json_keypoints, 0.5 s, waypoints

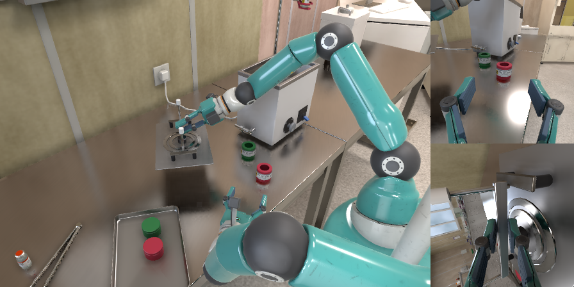R 646 -359 149, 86 25 -45, -43 -13 -89, 17. L 417 -152 81, -22 -98 0, -98 22 0, 78. Camera 420 463 710, 11 -80 -60, -99 -14 0
{"right": {"points": [542.7, -389.0, 203.3, 653.4, -356.6, 165.6, 637.6, -361.3, 132.9]}, "left": {"points": [443.3, -35.1, 80.2, 369.3, -141.5, 80.8, 464.7, -162.9, 80.5]}}

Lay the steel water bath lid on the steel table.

{"right": {"points": [542.9, -392.8, 113.8, 648.7, -357.1, 68.8, 640.2, -360.0, 51.0]}, "left": {"points": [443.3, -35.1, 80.1, 369.2, -141.4, 80.7, 464.7, -162.9, 80.5]}}
